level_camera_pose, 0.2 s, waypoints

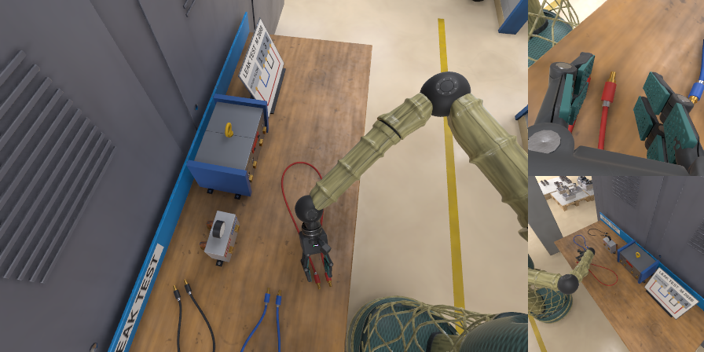R 123 987 135, 14 71 -69, -98 1 -19, 56. Base. Camera 1066, -5 89 45, 100 6 0
R531747284514571431402501481056 B500500500

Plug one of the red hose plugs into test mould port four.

R531748283514571431402501481040
